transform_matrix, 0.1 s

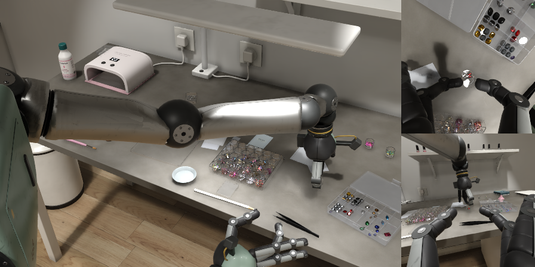R 554 112 91, 81 56 18, 58 -82 -1, 40, tips 0 -30 145, 23 99 133, 0 28 146, -23 99 133. L 760 266 26, 6 -9 -99, -54 -84 4, 19, tips 0 21 129, 23 -101 130, 0 -16 131, -23 -100 132. Camera 283 -529 860, 17 78 -60, 97 -24 -4
right matrix: -0.138 0.575 0.806 0.554 -0.112 -0.818 0.564 0.112 0.984 -0.012 0.177 0.091; gripper: 0.040; thumb: 0.000 -0.030 0.145; index: 0.023 0.099 0.133; middle: 0.000 0.028 0.146; ring: -0.023 0.099 0.133
left matrix: 0.838 -0.542 0.061 0.760 -0.536 -0.840 -0.088 0.266 0.099 0.041 -0.994 0.026; gripper: 0.019; thumb: 0.000 0.021 0.129; index: 0.023 -0.101 0.130; middle: 0.000 -0.016 0.131; ring: -0.023 -0.100 0.132

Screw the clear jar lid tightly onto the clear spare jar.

right gripper: 0.041; thumb: 0.000 -0.030 0.144; index: 0.023 0.102 0.129; ring: -0.023 0.102 0.129
left matrix: 0.882 -0.466 0.069 0.760 -0.459 -0.883 -0.100 0.270 0.107 0.057 -0.993 0.026; gripper: 0.016; thumb: 0.000 0.020 0.129; middle: 0.000 -0.015 0.130; ring: -0.023 -0.102 0.130
